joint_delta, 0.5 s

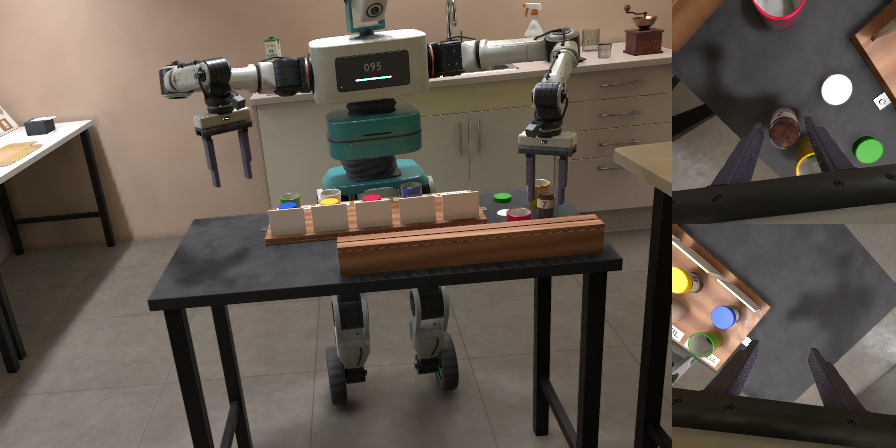R joints 113 76 -102 107 99 -98 3, 402 -399 184, 0 0 -100, 47 -88 0, 74. L joints 100 65 -113 98 93 -76 -5, 454 375 49, 0 0 -100, -60 -80 0, 62. Torso joints 357. Base. Camera 1979 -219 642, -93 4 -36, 8 99 -10

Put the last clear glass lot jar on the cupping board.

L491499498498494511501470 B500500500
